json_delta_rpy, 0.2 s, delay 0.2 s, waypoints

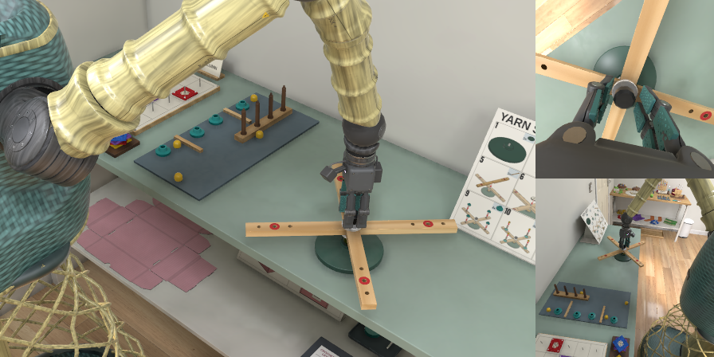R 649 -384 115, 0 0 -100, 53 85 0, 45. Base. Camera -237 -1224 1109, 49 63 -60, 80 -60 2

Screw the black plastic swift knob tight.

{"arm": {"position": {"x": -0.5, "y": -1.0, "z": 0.3}, "rotation": {"roll": 0.0, "pitch": 0.0, "yaw": 55.3}}}
